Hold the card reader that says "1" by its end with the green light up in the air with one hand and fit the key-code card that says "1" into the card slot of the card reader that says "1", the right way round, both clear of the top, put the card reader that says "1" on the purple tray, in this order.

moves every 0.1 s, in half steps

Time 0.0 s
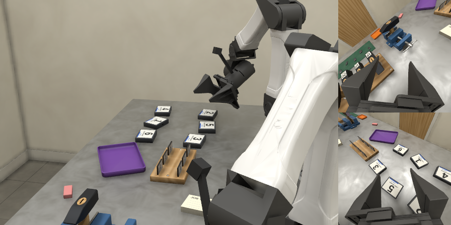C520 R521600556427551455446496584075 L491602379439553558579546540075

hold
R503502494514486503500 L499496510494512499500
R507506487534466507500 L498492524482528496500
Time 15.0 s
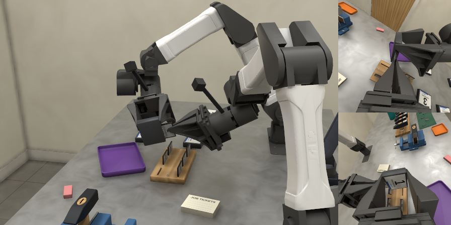C520 R483592475509545411405531506054 L497594478411545510500477597003

R538490481492494475500 L459488486512496503500
R546484478491494471500 L451490484
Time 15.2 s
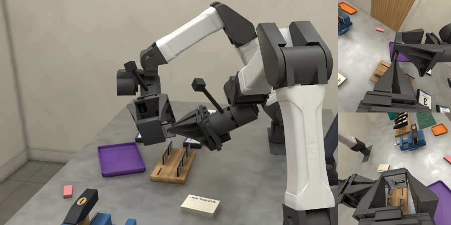C520 R483592475509545411405531506054 L497594478411545511500477597003

R554478475487494465500 L446494479512494501500
R561474469485494461500 L442502473508492501500
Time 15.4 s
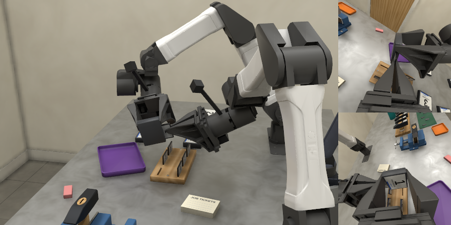C520 R484592475509545411405532506054 L496595478411544512501477597003

R569470468484492456500 L437512468506488501500
R575464465482492450500 L427520463502484500500
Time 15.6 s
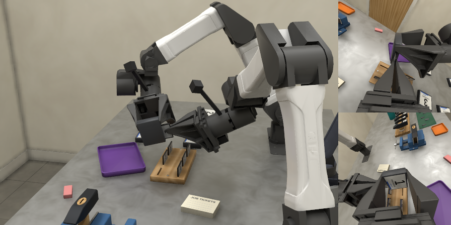C520 R484592475509545411405532506054 L495595478411544513502476597003

R582460463483492446500 L423526459500482498500
R584458463 L423528459500480498500
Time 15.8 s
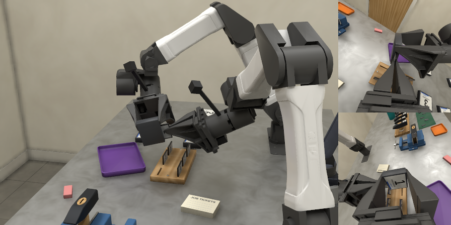C520 R484592475509545411405531506054 L495595478411543513502476597003

R579458465 L427526459
R565466470486492457500 L445522465500484498500
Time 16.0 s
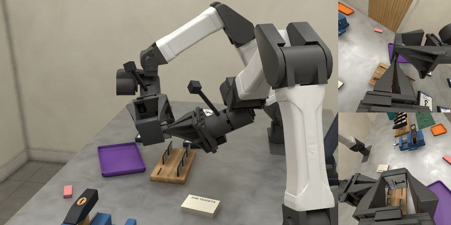C520 R484592475509545411405532507054 L494595478411544513502476597003

R546476474489494469500 L464518473500488498500
R526486482492496481500 L484510480500492498500
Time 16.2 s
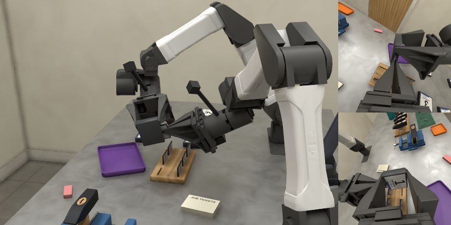C520 R483592475508545411405531507054 L494595478411544513502476597003

R509496491495498491500 L497504490502496498500
R501500494498498498500 L507500495502498498500
R496504498500498502500 L512494499504498498500
R490508501499500506500 L518490504506500499500
R486510503501500510500 L520486506506502501500
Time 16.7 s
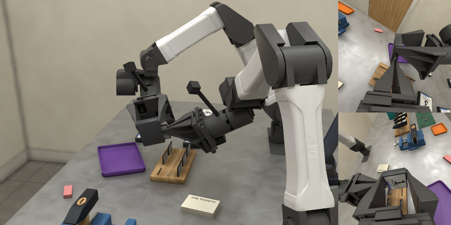C520 R483592475508546411405531507054 L495595478411544513502476597003

R492506503499500506500 L509486507506500501500
R498504500498498502500 L497488506
R500502498 L495490506
L493490505
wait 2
R513498493495496491500 L484498499502494500500
R525492486493496483500 L471506491500490498500
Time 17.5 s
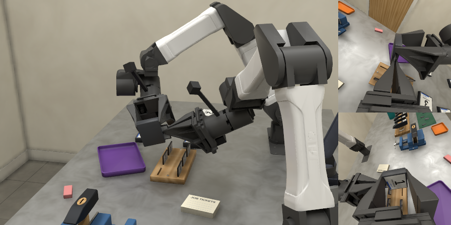C520 R483592475508546411405531507054 L495595478411544513502476597003

R540484479490494473500 L457510484498486498500
R552474475487494463500 L448514477496484498500
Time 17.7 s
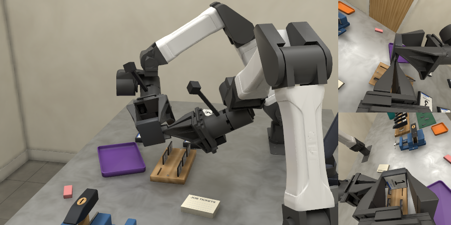C520 R483592475509546411405532507054 L495595478411544512502476597003

R559470471484492458500 L440514477498482500500
R567464468482492454500 L432516476
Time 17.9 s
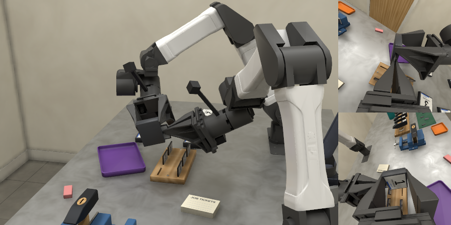C520 R483592475509546411405532507054 L494595478411545512501476597003

R575460465481492448500 L428518473
R582456463479492444500 L424520471498482500500
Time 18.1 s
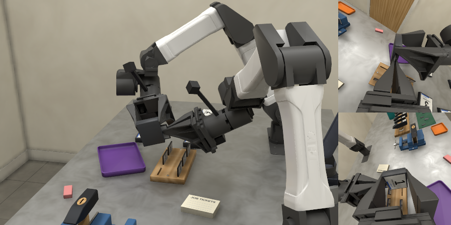C520 R484592475509546411406532507054 L494595478411544511501477597003

R582456463479492442500 L424522469
R578458463481492444500 L430522470
R563466469484494456500 L448518475498484500500
R544478478487494469500 L469512483500488500500
R523490488492496481500 L488504495502494500500
R504500496497498494500 L502494504502498500500
R496504502498500500500 L509490507504500500500
R488508505500500504500 L513486509
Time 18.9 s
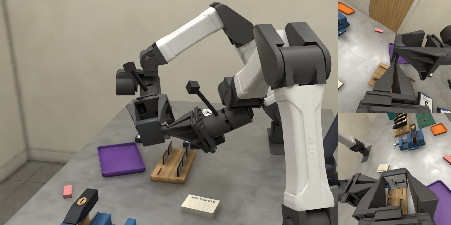C520 R483592475509546411405532507054 L494595478411544512501476597003

R481510506501502508500 L517482512504502502500
R475512508503502512500 L519480514
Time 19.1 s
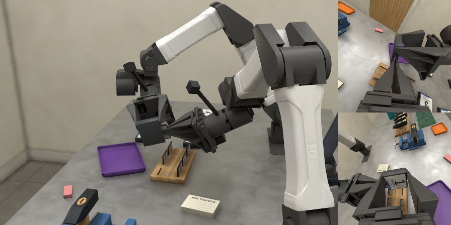C520 R483592475508545411405531507054 L495595479411545512502476597003

R484510503501500508500 L507484511506502503500
R490508499500500504500 L499486512
R492508497 L497488512506500503500
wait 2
R511498493497498492500 L486488499506498501500
R527490488492496481500 L475488488506496499500
R544480482489494471500 L462492477506492499500
R558472477485494461500 L451494469504490498500
R567464472484492454500 L441498465504488498500
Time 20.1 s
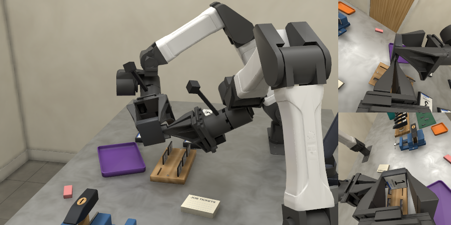C520 R483592475509545411406532507054 L494595478411545512501477597003

R573458468480492450500 L433502460502484498500
R579454465479492446500 L428506457
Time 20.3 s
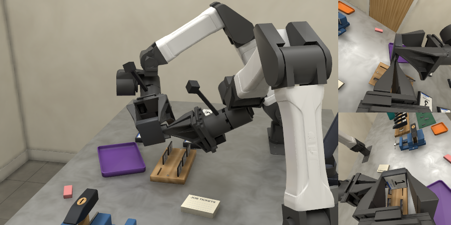C520 R484592475509545411406533507054 L494595478412545512502477597003

R586448461477492442500 L422510455500480500500
R586448461477492440500 L422512453
R584450461479492442500 L426512453
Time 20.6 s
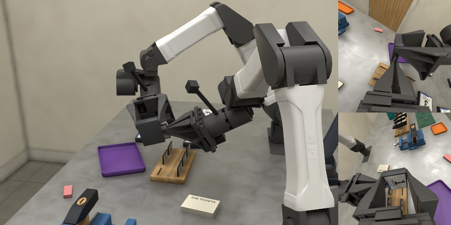C520 R484592475510545411406533507054 L493595478412545512502477597003

R567460468482494454500 L445504461502482500500
R546474476487494469500 L468494471502486500500
R525486486491496483500 L486482481506492503500
R505496494496498496500 L501472490508496503500
R496500498498500502500 L508468497508498503500
R490506499499500506500 L514466501510500503500
R484508503501500510500 L518464506
R480512504503502512500 L519462510510502503500
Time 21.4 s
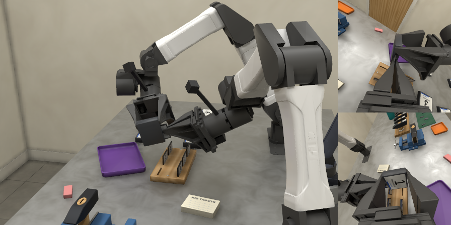C520 R483592475508545411406532508054 L495595478412545513503476597003

R486510503501500508500 L509464509512500503500
R494506499499500506500 L499466508512500505500
R496506498500498504500 L497466510
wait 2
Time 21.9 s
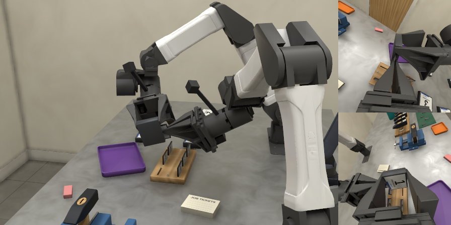C520 R482592475508545411406532508054 L495595478412545513502476597003

L497466510512500505511
hold
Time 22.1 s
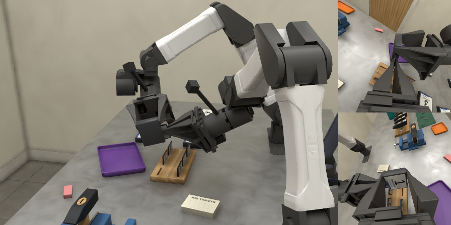C520 R482592475508545411405532508054 L495595478412545513502476597014

hold
hold
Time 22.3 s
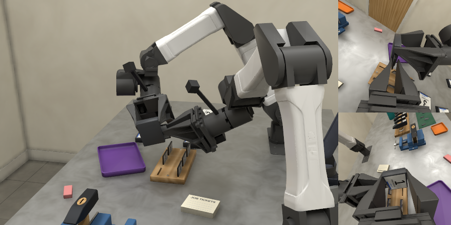C520 R482592475508545411405531508054 L495594479412545514502475597014

L501468506
L508460503
L516454499
L518452498508498503500
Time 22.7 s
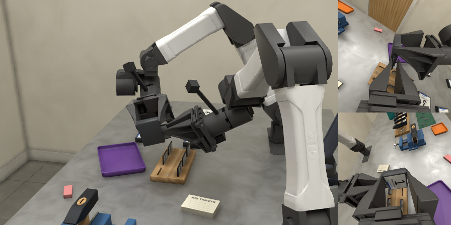C520 R482592475508545411405531508054 L495594479412545514503475597014

L516454497508498503486
hold
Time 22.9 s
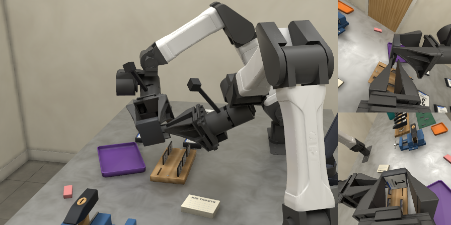C520 R482592475508545411405531508054 L496593479412545515503474597010

hold
hold
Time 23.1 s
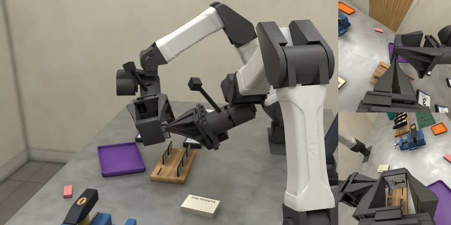C520 R483592475508545411405532508054 L496593478412545513502476597002

L506462505
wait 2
R511500491497498494500 L488470501510496505500
R528494484493496483500 L470478497506492505500
R540486479490494475500 L457486490503488506500
R552478475487494467500 L445496485501486506500
R561472471485492461500 L439506481500484504500
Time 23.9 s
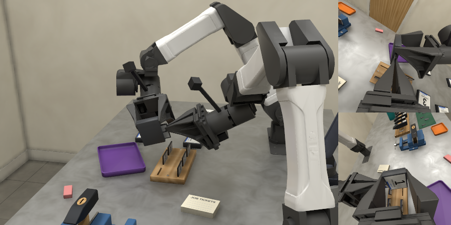C520 R483592475509545411406533507054 L495593478412546512501477597002

R565468470484492456500 L434516476498484504500
R571462466482492452500 L430526470496482502500
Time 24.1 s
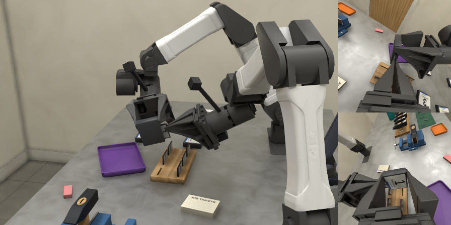C520 R483592475509545411406533507054 L495593477412545512501477597002

R577456465481492448500 L427534463494480501500
R577456465481492446500 L429536462
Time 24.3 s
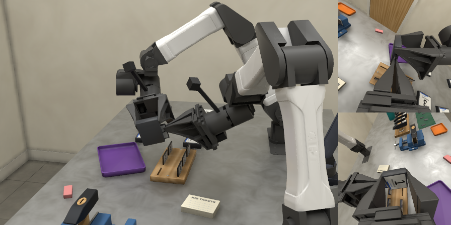C520 R483592475509545411406533507054 L494594477412545512501477597002

R575458465481492448500 L433536462492482499500
R559466471484494458500 L449532467492486499500
R540478477489496471500 L466528475494490499500
R523490486491498483500 L485522483494494497500
R507502493497498494500 L501514492496498498500
R498506498498500500500 L508510499498500498500
R490510501500500504500 L514506503498502500500
R484512505501502508500 L520502506500502500500
R477514506503502510500 L521498510500504500500
R484512505501500506500 L509500507
R492510499500500502500 L502504504502502500500
R494510497 L500504504
hold
R494508497
hold
L500504504502500500522
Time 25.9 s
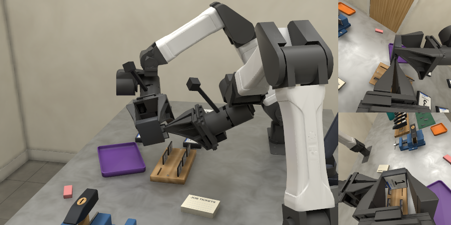C520 R482592475508545411405531508054 L495593478412545513502476597002

L502506502
L509502495502498500526
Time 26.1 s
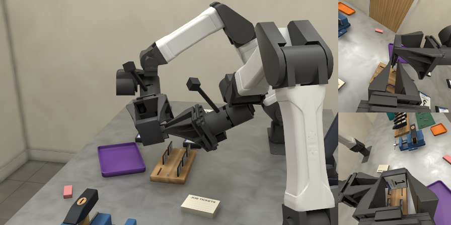C520 R482592475507545411405531508054 L495593478412545513502476597024

L526482484504494500500
R496510500500498500500 L547460472508490503515
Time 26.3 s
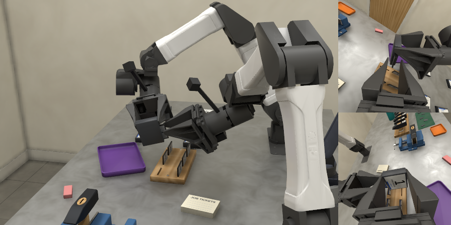C520 R482592475507545411405530508054 L495593478412545513502475597030

R500510500502496502500 L573446464504488504500
R506510501505492509500 L592428464501490506530
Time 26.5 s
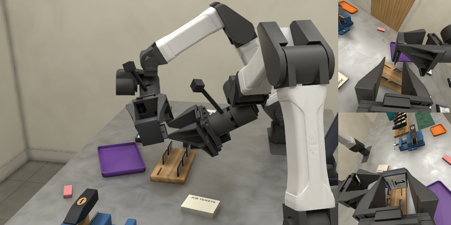C520 R482592475507545411405530508054 L499594477412546512501476597045

R514498501516482526500 L599412473501492506500
R522480502524470544500 L592406482499496506500
